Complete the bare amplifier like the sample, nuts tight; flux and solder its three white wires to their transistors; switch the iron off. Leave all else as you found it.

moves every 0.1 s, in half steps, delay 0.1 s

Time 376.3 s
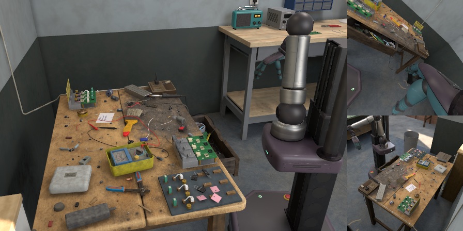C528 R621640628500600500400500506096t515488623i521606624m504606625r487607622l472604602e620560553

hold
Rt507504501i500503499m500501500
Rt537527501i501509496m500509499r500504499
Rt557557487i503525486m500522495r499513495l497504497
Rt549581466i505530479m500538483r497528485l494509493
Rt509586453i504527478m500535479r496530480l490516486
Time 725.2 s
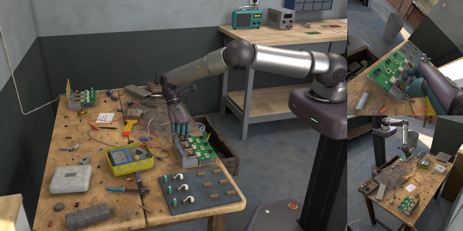C528 R505664520500600500537500407000t508539625i524557626m507545570r490542562l478541556e552571496

Ri496490496
Rt510510496i496489495
R502500501t510511496i496488495
hold
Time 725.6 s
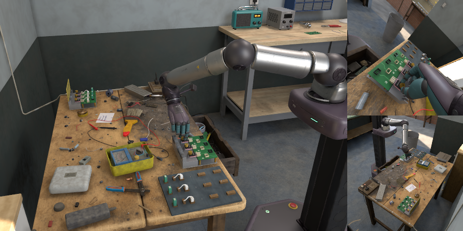C528 R505664520500600500537500407000t511537625i520559626m507545570r490542562l478541556e552572496

hold
Rt503499500i498500500
Rt502496500i498503500
Rt502496500i498504500
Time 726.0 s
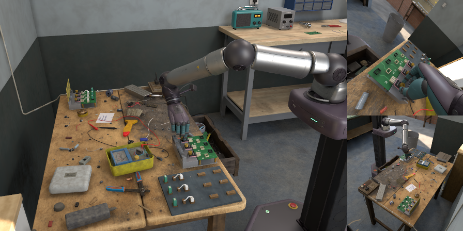C528 R505664520500600500537500407003t516535625i516561626m507545570r490542562l478541556e552572496

Rt499497499i502503499
Rt493499500i507501500
Rt489503500i511497500
Rt488505500i510495500
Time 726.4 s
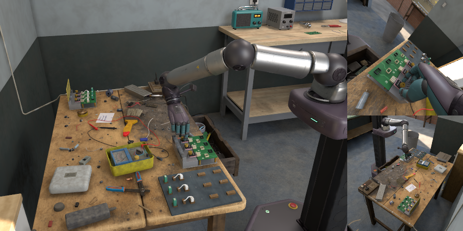C528 R505664520500600500537500407007t510532625i522563626m507545570r490542562l478541556e552572496

Rt495507499i505494499
Rt503509499i499491498
Rt509512498i495488497
Rt509511498i494488497
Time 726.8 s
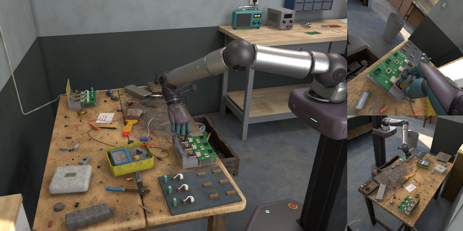C528 R505664520500600500537500407000t507540624i526556625m507545570r490542562l478541556e552572496

Rt509507499i495491497
Rt510507499i496491497
Rt510508498
Rt510509497i496490496
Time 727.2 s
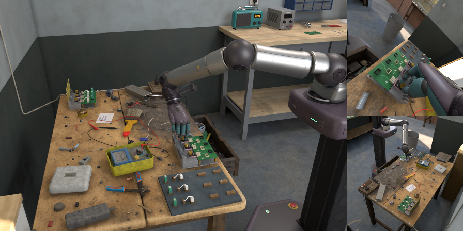C528 R505664520500600500537500407000t509538625i523557626m507545570r490542562l478541556e552572496

Rt510510496
Ri496489495
Rt509512495i497488495
Ri498487495
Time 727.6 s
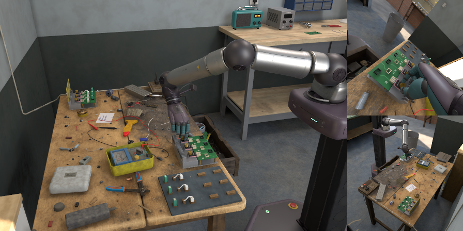C528 R505664520500600500537500407001t513536625i518560626m507545570r490542562l478541556e552572496

hold
Rt503498500i499502500
Rt502495500i499504500
Rt500495500i501504500
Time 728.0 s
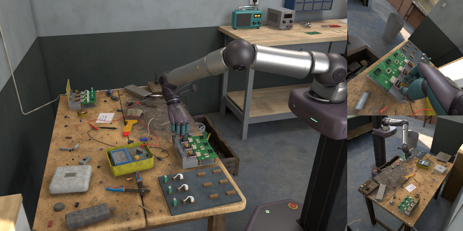C528 R505664520500600500537500407004t517535624i515561626m507545570r490542562l478541556e552572496

Rt495497500i505502500
Rt489502500i509499500
Rt488505500i511495500
Rt492507500i507494500
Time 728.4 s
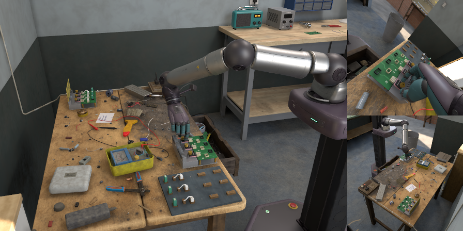C528 R505664520500600500537500407005t507533625i525562626m507545570r490542562l478541556e552572496

Rt500508499i501492498
Rt507511499i496489497
Rt509512498i494488496
Rt510507499i495491497
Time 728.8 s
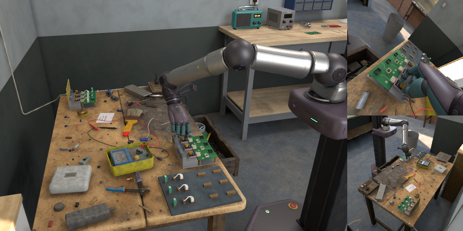C528 R505664520500600500537500407000t507540625i525556626m507545570r490542562l478541556e552572496

hold
Rt510508498
Rt510509497i496490496
Rt510510496
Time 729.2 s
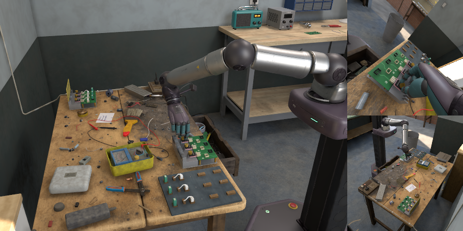C528 R505664520500600500537500407000t509538625i523558626m507545570r490542562l478541556e552572496

Rt510510496i496489496
Ri497488495
Rt509512495i497487495
hold
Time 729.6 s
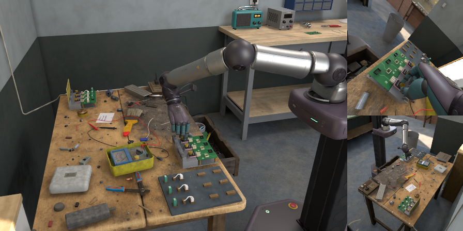C528 R505664520500600500537500407001t513536625i518560626m507545570r490542562l478541556e552572496

Rt503499500i498501500
Rt502496500i500504500
Rt501496500i500504500
Rt497497500i503502500
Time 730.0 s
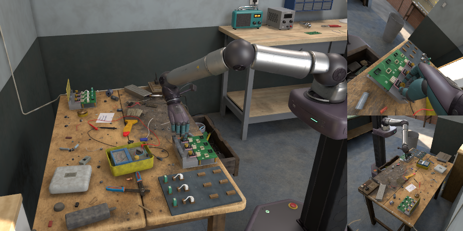C528 R505664520500600500537500407005t517533624i515563626m507545570r490542562l478541556e552572496

Rt491500500i507500500
Rt488503500i511497500
Rt490505500i510495500
Rt497507500i504493499
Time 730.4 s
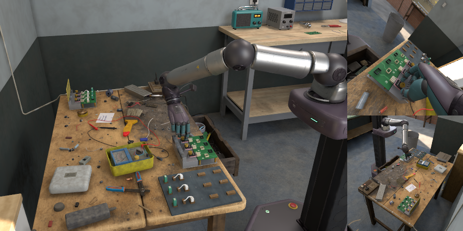C528 R505664520500600500537500407004t505534625i527561626m507545570r490542562l478541556e552572496

Rt504510499i497490498
Rt509512498i494488496
Rt510508499i495491497
hold
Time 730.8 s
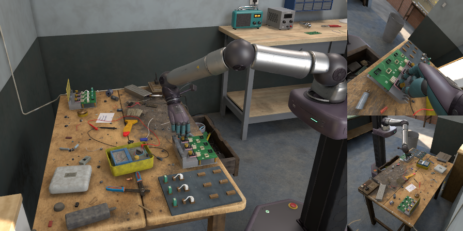C528 R505664520500600500537500407000t508539625i525557626m507545570r490542562l478541556e552572496

Rt509508498i496491497
Rt509509497
Rt510509497i496490496
Rt510510496i496489495
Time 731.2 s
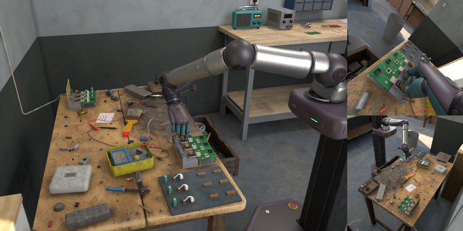C528 R505664520500600500537500407000t509538625i522558626m507545570r490542562l478541556e552572496

Rt510511496
Rt509512495i498487495
Ri499487496
Rt503500500i498500500
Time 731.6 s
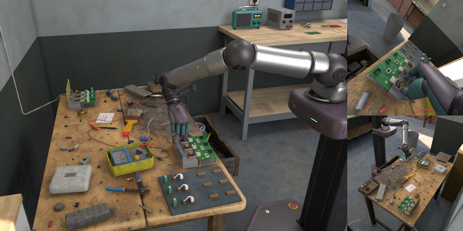C528 R505664520500600500537500407001t516536624i517560626m507545570r490542562l478541556e552572496

Rt502497500i499502500
Rt501495500i499504500
Rt499496499i501503499
Rt493498500i505501500
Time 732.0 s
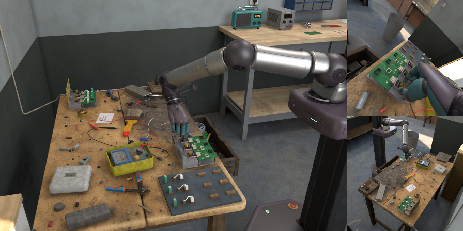C528 R505664520500600500537500407007t517532625i515563626m507545570r490542562l478541556e552572496

Rt489502500i510498500
Rt488505500i511495500
Rt494507500i507494500
Rt501509499i500492498
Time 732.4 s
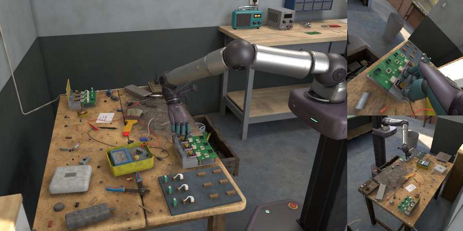C528 R505664520500600500537500407004t505534624i527561626m507545570r490542562l478541556e552572496

Rt508512498i495488497
Rt509512498i494488496
Rt510507499i496491497
Ri496491497
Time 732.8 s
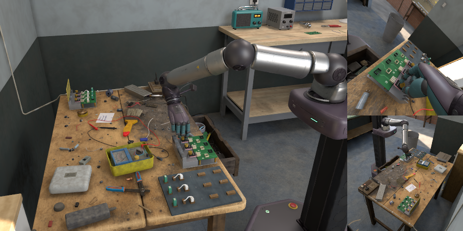C528 R505664520500600500537500407000t507539625i525557626m507545570r490542562l478541556e552572496

Rt510508498
Rt510509497i496490496
Rt510510496i496489495
Ri496489495
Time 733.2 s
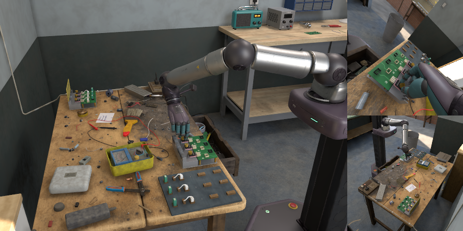C528 R505664520500600500537500407000t510538625i522558626m507545570r490542562l478541556e552572496

Rt509512495i496488495
Rt509512496
hold
Rt503498500i499501500
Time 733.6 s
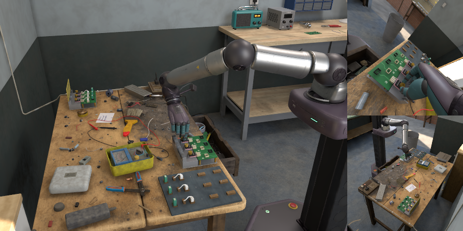C528 R505664520500600500537500407002t515536625i516560626m507545570r490542562l478541556e552572496

Rt502496500i499504500
Rt501496500i500504500
Rt496497500i504502500
Rt491500500i509499500
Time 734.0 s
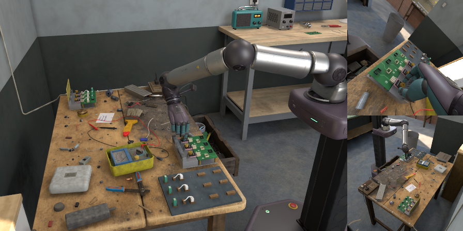C528 R505664520500600500537500407008t516532625i516564626m507545570r490542562l478541556e552572496

Rt488504500i511496500
Rt491506500i508494500
Rt498508499i502493499
Rt506511498i497490497
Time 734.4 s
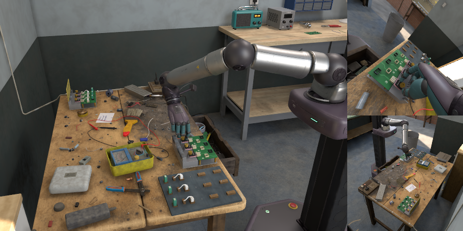C528 R505664520500600500537500407000t505537625i527558626m507545570r490542562l478541556e552572496

Rt509512497i494488496
Rt510507499i495491497
hold
Rt510508498i497491497
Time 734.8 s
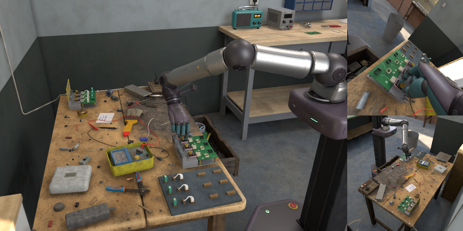C528 R505664520500600500537500407000t508539624i524557626m507545570r490542562l478541556e552572496

Ri496490496
Rt510510497
Rt510510496i496489495
Rt510511496
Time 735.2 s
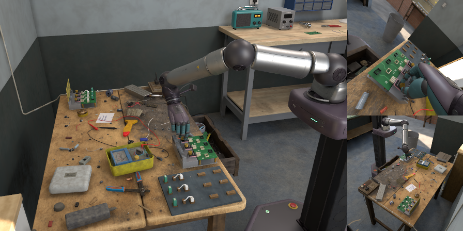C528 R505664520500600500537500407000t511537625i520559626m507545570r490542562l478541556e552572496

Rt509512495i498487495
Ri499487496
Rt502499500i498500500
Rt501496500i499503500
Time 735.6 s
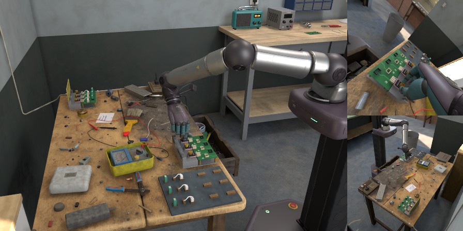C528 R505664520500600500537500407002t517536624i516560626m507545570r490542562l478541556e552572496

Rt501495500i500504500
Rt498497500i502503500
Rt493499500i507500500
Rt488503500i510497500
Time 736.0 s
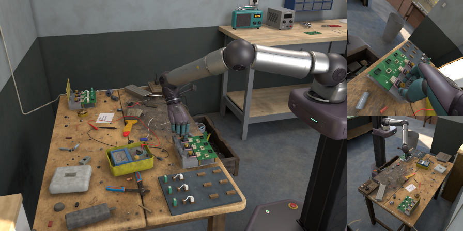C528 R505664520500600500537500407008t514531625i519564626m507545570r490542562l478541556e552572496

Rt489506500i510495500
Rt495507499i505494499
Rt503509499i499491498
Rt509512498i495488497
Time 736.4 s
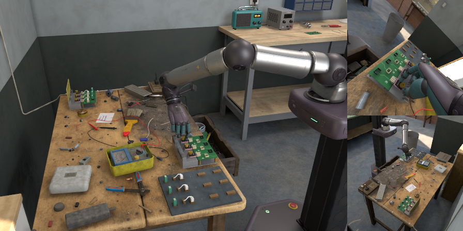C528 R505664520500600500537500407000t505539624i527557625m507545570r490542562l478541556e552572496

Rt509511498i494488496
Rt509507499i495491497
R501500498t510507499
Rt510508497i496491496
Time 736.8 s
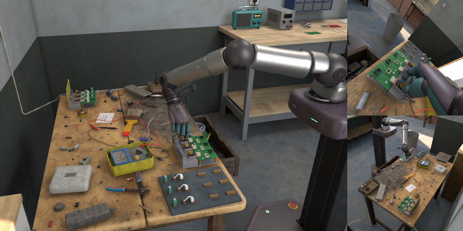C528 R505664520500600500537500407000t508539625i524557626m507545570r490542562l478541556e552572496

Rt510509497
Rt510510496i496490496
Rt510511496i497489496
Rt509512496i497488496
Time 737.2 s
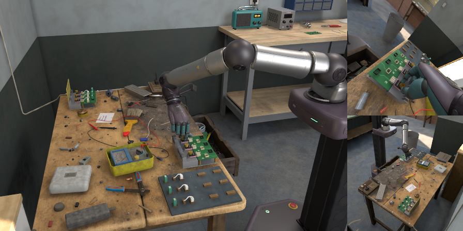C528 R505664520500600500537500407001t512536625i519559626m507545570r490542562l478541556e552572496

hold
hold
Rt503498500i499502500
Rt502495500i499505500
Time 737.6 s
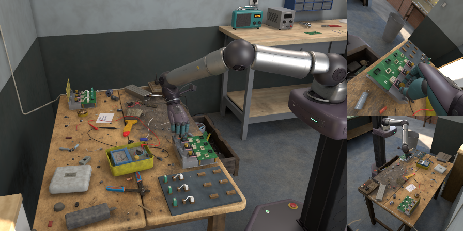C528 R505664520500600500537500407002t515536625i516560626m507545570r490542562l478541556e552572496

Rt501496499i501504499
Rt496498499i505502499
Rt490502500i509499500
Rt488505500i511496500
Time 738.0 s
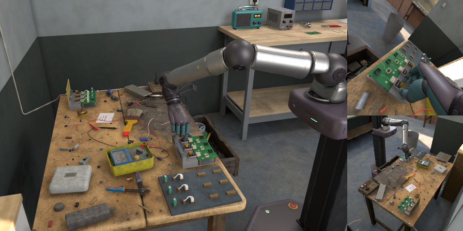C528 R505664520500600500537500407008t514531624i519564625m507545570r490542562l478541556e552572496

Rt492506500i507494500
Rt500508499i501492499
Rt507511499i496489498
Rt509512498i494488497
